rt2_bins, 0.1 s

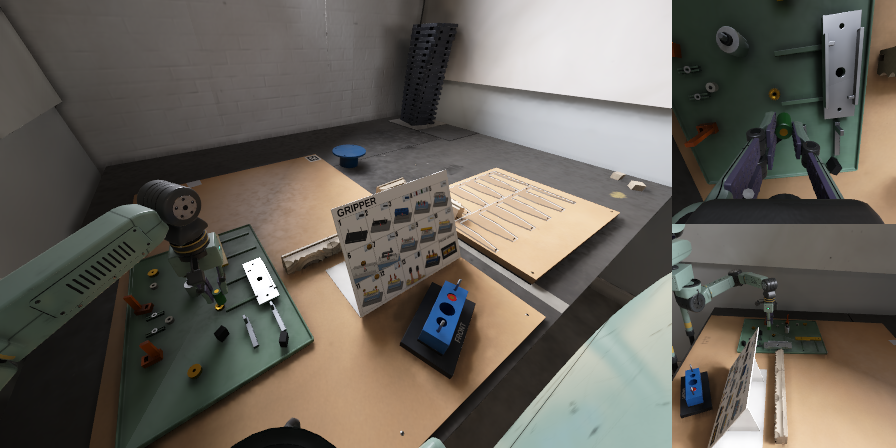R 662 28 117, 1 1 -100, -11 -99 -1, 20. Base. Camera 230 -45 577, 67 -41 -62, -52 -86 0

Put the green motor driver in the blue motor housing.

0 115 111 131 128 128 120 234 128 128 128
